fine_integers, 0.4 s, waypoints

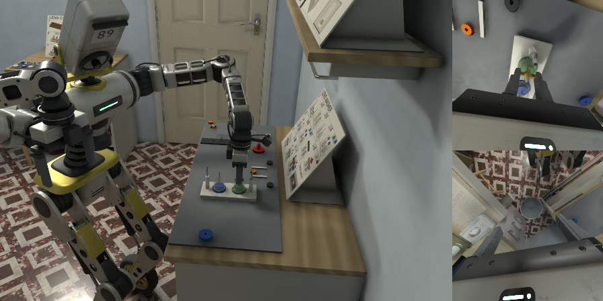R 278 -292 1080, 0 0 -100, 0 100 0, 110. L 466 196 837, 0 0 -100, 41 -91 0, 29. Base. Camera 922 -746 1539, -41 76 -50, 87 49 2
27768,-29231,107967,29,31411,-2,11000,46563,19608,83698,30691,6605,-18,2858,0,0,0

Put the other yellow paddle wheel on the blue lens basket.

27771,-29230,107966,29,31411,-2,11000,46565,19605,83912,30690,6604,-12,4358,0,-5,-5
